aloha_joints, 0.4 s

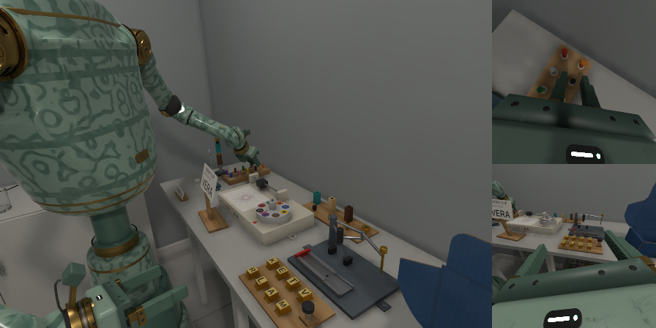R joints -28 25 6 91 147 -67 66, 298 -256 175, 65 76 -8, 75 -61 25, 110. L joints -10 47 -9 74 20 -52 -86, 321 631 64, 32 54 -78, 86 -51 -1, 26. Torso joints 517. Base. Camera 543 -630 543, -19 92 -35, 98 18 -8
[-0.171, 0.829, -0.161, 1.286, 0.357, -0.916, -1.502, 0.24, -0.484, 0.430, 0.112, 1.592, 2.571, -1.166, 1.158, 1.00, 0.517, 0.000, 0.000, 0.000]

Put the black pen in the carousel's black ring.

[-0.118, 0.794, -0.199, 1.184, 0.306, -0.843, -1.520, 0.24, -0.484, 0.430, 0.112, 1.592, 2.572, -1.167, 1.157, 1.00, 0.517, 0.000, 0.000, 0.000]
